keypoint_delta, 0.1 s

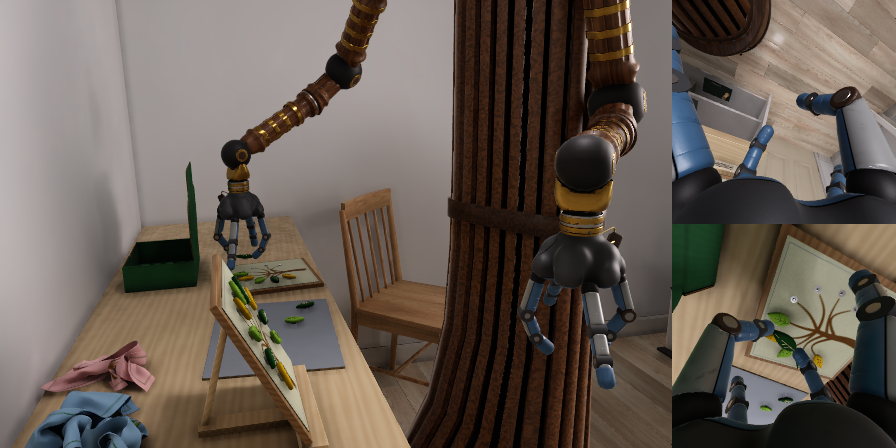R -279 456 1581, 1 100 0, 99 -1 -12, 47, tips 0 -33 178, 116 0 177, 0 33 179, -124 0 174. L 356 401 825, 0 100 0, 99 0 -10, 56, tips 0 38 179, 146 0 157, 0 -38 179, -146 0 158. Base. Camera 545, -1 23 97, 100 3 0

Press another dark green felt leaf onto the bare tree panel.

R491503534511500497482501502t500509496i500500500m500489495r495500497 L500500500496500500505500499t500500500i500500500m500500500r500500500 B500500500
